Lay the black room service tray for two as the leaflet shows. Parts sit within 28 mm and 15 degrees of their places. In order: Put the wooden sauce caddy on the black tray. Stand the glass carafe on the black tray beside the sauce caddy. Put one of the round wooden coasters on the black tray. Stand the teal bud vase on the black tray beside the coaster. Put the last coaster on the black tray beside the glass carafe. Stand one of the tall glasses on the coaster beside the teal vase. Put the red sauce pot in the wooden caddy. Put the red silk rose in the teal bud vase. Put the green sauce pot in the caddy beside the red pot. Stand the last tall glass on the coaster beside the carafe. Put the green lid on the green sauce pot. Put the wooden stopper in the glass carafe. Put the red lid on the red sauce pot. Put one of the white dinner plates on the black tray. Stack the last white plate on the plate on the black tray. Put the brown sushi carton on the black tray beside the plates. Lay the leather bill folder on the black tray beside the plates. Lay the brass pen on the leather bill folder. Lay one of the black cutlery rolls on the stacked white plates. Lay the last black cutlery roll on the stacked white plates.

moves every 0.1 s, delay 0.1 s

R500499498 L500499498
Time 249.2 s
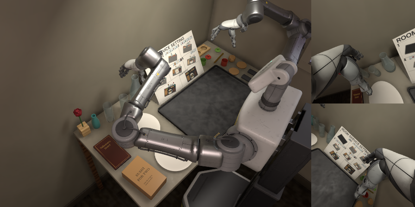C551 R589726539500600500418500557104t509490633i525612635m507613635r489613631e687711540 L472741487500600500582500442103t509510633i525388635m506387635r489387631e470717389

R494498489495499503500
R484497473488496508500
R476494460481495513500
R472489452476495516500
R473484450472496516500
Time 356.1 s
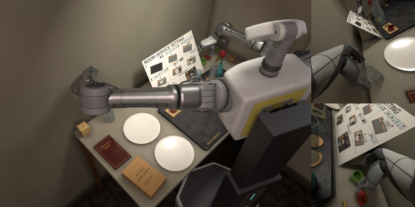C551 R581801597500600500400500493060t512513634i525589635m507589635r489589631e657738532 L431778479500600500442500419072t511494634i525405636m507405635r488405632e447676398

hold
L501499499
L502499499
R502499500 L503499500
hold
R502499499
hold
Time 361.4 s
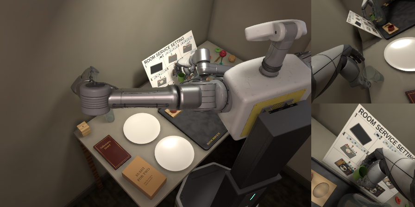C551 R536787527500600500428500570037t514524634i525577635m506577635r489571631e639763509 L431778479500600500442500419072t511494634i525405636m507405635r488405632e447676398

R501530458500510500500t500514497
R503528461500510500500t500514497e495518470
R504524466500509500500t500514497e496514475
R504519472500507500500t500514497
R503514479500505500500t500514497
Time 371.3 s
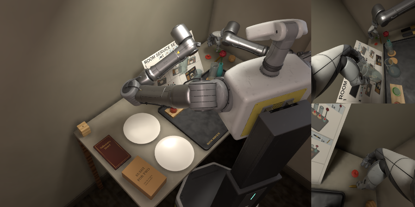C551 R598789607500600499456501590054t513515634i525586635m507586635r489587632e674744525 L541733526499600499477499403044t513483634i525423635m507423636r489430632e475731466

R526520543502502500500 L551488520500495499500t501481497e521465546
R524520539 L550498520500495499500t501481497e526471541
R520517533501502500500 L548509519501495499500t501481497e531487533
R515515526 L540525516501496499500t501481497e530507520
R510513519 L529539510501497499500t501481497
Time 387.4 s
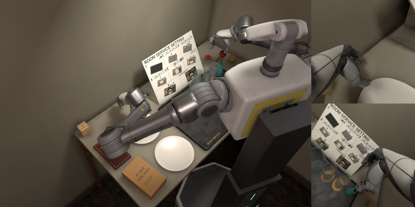C551 R595758566500600500422500563070t512508634i525594635m507594635r489594632e696734522 L458804489499600500563500423061t512488634i525410636m507410635r488410632e456728385

R538515539501514500500
R535524535501513499500
R532533532501511499500
R529539529501510500500
R527542528501510500500
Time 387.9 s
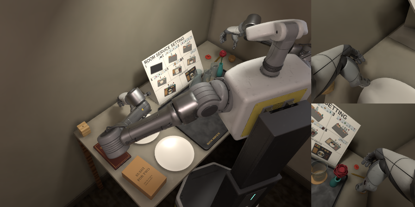C551 R614769586500600499439501579070t512508634i525594635m507594635r489594632e702737517 L458804489499600500563500423061t512488634i525410636m507410635r488410632e456728385

R526543527501510500500
R526543526501510500500
R524541524501509500500
R521536521501508499500
R517531517501506499500
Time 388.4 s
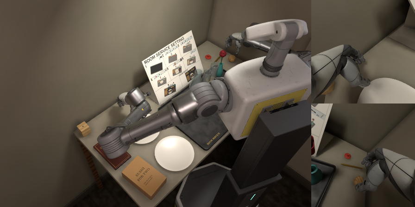C551 R627791600500600499453501588070t512508634i525594635m507594635r489594632e699744513 L458804489499600500563500423061t512488634i525410636m507410635r488410632e456728385

R512525512501505500500
R508520508501503500500
R504511504501502500500
hold
hold
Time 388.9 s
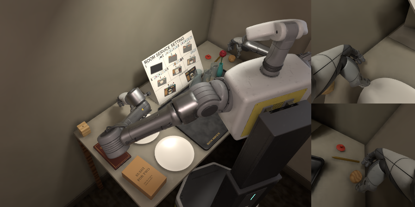C551 R632801605500600500459500591070t512508634i525594635m507594635r489594632e697747512 L458804489499600500563500423061t512488634i525410636m507410635r488410632e456728385

hold
hold
hold
hold
R501508499t501504500i500495500m500497500r500497500
R501516499t501506500i500494500m500495500r500496500
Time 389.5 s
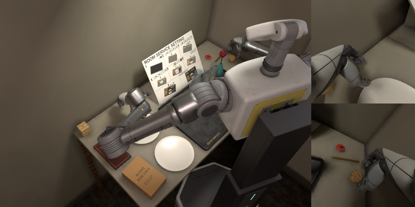C551 R632802605500600500459500591068t512508634i525593635m507593635r489593632e696748512 L458804489499600500563500423061t512488634i525410636m507410635r488410632e456728385

R500520499i500494500r500496500
R500517499t501505500i500495500m500495500r500495500
R500514499t501504500i500495500m500495500r500495500
R501510499t501504500i500495500m500495500r500495500
R501505499t501504500i500495500m500495500r500495500
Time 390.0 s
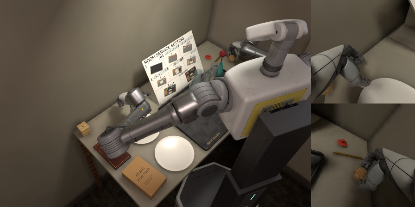C551 R632811605500600500459500591052t513516634i525584635m506585635r489586632e693751510 L458804489499600500563500423061t512488634i525410636m507410635r488410632e456728385

R501501499t501504500i500496500m500496500r500494500
Ri500496500m500496500r500494500
Rt500503500i500496500m500496500r500494500
Rt500499500i500501500m500496500r500494499
Ri500501500m500496500r500494500
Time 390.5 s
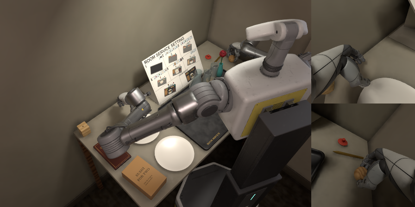C551 R632812605500600500459500591044t513519634i525579635m506579635r489576632e693751510 L458804489499600500563500423061t512488634i525410636m507410635r488410632e456728385

Rt500507500i500497500m500499500r500498500
Rt502524496i499487498m500496499
Rt504539489i498479495m500491497
Rt504541486i498477493m500488496
Rt504541485i498474492m500484495r500499500
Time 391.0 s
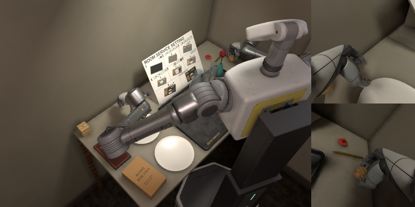C551 R632812605500600500459500591039t514523634i526579635m506579635r489574632e693751510 L458804489499600500563500423061t512488634i525410636m507410635r488410632e456728385

Rt504540485r500497500
R501497499t504540485
R501488499t504540485i496474492
R499477498t504539485
R493466492500498500500t504539485e510488506
R487458484500497500500t504539485e511486506
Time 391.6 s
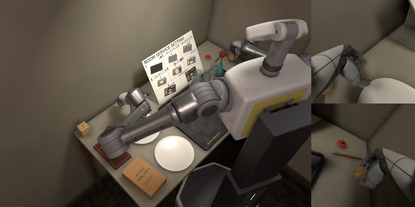C551 R631805604500600500459500591039t514524634i526578635m507579635r489571632e696749511 L458804489499600500563500423061t512488634i525410636m507410635r488410632e456728385

R483453479500496500500t504539485
R481452477499496500500t504539486
R480452477499496500500t504539486
R481452478499496500500t504539486
R481452478499495500500t504539485
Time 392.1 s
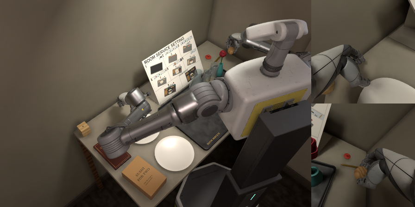C551 R622782594500600501453500588039t514524634i526578635m507579635r489571632e700742514 L458804489499600500563500423061t512488634i525410636m507410635r488410632e456728385

R481451477499495500500t504539485
R479452476500495500500t504539485
R477455474500495500500t504539486
R473463469499494500500t504539486
R469472464499493500500t504539486
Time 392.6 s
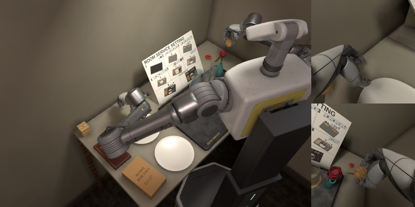C551 R611758582501600501446499584039t514524634i526578635m507579635r489571632e698735520 L458804489499600500563500423061t512488634i525410636m507410635r488410632e456728385

R465484460499493500500t504539486
R463492459499492501500t504539486
R463497458499492501500t504539486
R464498458499492500500t504539486e474506509
R464499458500492500500t504539486
